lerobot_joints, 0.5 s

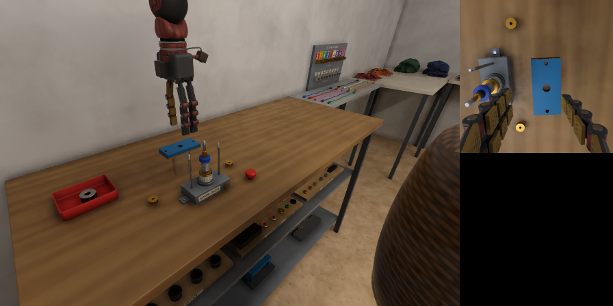R joints -29 35 31 66 0 48 -75, 634 339 176, -1 0 -100, 97 25 -1, 70. Torso joints 376. Camera 52 501 409, 77 -42 -49, -47 -88 1
{"j1.pos": -29.3, "j2.pos": 35.2, "j3.pos": 30.8, "j4.pos": 65.7, "j5.pos": 0.1, "j6.pos": 48.2, "j7.pos": -75.3, "grip.pos": 53, "t1.pos": 375.9}

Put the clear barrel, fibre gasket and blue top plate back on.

{"j1.pos": -28.9, "j2.pos": 41.2, "j3.pos": 30.8, "j4.pos": 61.7, "j5.pos": -0.1, "j6.pos": 45.6, "j7.pos": -75.5, "grip.pos": 53, "t1.pos": 375.9}
